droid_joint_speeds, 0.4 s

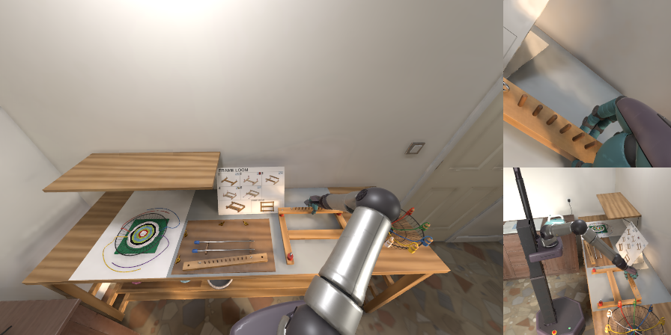R joints 52 69 23 73 12 8 -51, 608 -347 68, 2 -1 -100, 98 -18 2, 30, tips 15 24 124, 24 68 125, 6 69 125, -10 43 56, -22 42 51. Torso joints 850. Base. Camera 29 135 890, 78 -15 -60, -19 -98 0

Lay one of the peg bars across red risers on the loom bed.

[0.00, 0.05, 0.01, -0.02, -0.01, -0.02, -0.01, 0.84, 0.000, 0.000, 0.000, 0.000, 0.000, 0.000, 0.000, 0.000, 0.000, 0.000, 0.000, 0.000, 0.000, 0.000, 0.000, 0.000, 0.000, 0.000, 0.000]
